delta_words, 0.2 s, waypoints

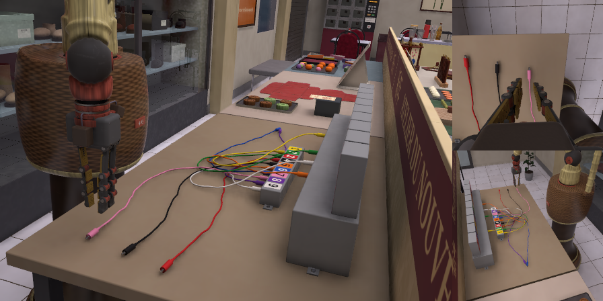R -235 404 794, 1 100 1, -96 1 30, 26. Base. Camera 486, 2 34 94, 100 -7 0

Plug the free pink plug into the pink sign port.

R left 5 down 23 near 5 tipnear 1 cw 1 tipleft 1 B500500500
